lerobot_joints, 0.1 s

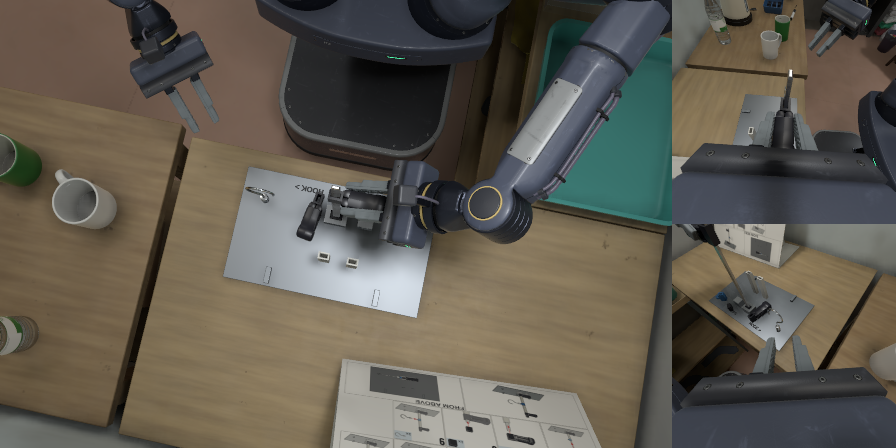R joints -54 -10 -64 125 26 29 100, 426 -221 188, 59 49 -64, 64 -77 0, 24. L joints 9 31 23 82 22 65 92, 513 37 242, -1 -79 -61, -100 1 0, 27. Torso joints 419. Base. Camera 658 45 1104, -12 -3 -99, -21 98 0
{"right_j1.pos": -53.7, "right_j2.pos": -10.2, "right_j3.pos": -64.4, "right_j4.pos": 124.7, "right_j5.pos": 26.4, "right_j6.pos": 29.1, "right_j7.pos": 100.3, "right_grip.pos": 22, "left_j1.pos": 8.6, "left_j2.pos": 30.8, "left_j3.pos": 23.0, "left_j4.pos": 82.0, "left_j5.pos": 22.2, "left_j6.pos": 64.9, "left_j7.pos": 91.8, "left_grip.pos": 25, "t1.pos": 419.4, "forward.pos": 0.0, "left.pos": 0.0, "turn_left.pos": 0.0}

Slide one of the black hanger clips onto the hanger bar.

{"right_j1.pos": -53.4, "right_j2.pos": -10.3, "right_j3.pos": -64.0, "right_j4.pos": 124.7, "right_j5.pos": 26.1, "right_j6.pos": 29.2, "right_j7.pos": 100.7, "right_grip.pos": 22, "left_j1.pos": 10.4, "left_j2.pos": 33.4, "left_j3.pos": 22.8, "left_j4.pos": 86.1, "left_j5.pos": 22.6, "left_j6.pos": 59.8, "left_j7.pos": 87.3, "left_grip.pos": 0, "t1.pos": 418.6, "forward.pos": 0.0, "left.pos": 0.1, "turn_left.pos": 0.0}
